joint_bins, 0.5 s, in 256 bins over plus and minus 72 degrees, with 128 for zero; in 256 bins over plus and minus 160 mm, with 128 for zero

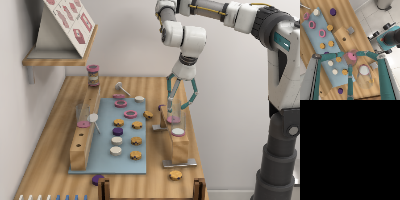R joints 101 36 -99 123 -94 98 152, 380 -132 174, 13 -26 -96, -38 88 -29, 47, tips 0 -29 199, 26 16 199, -26 16 199. Torso joints 413. Base. Camera 685 1235 868, -14 -89 -43, -99 15 1

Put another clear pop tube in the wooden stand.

127 128 127 128 127 127 128 76 128 116 130 145 136 132 111 136 133 128 128 128 128
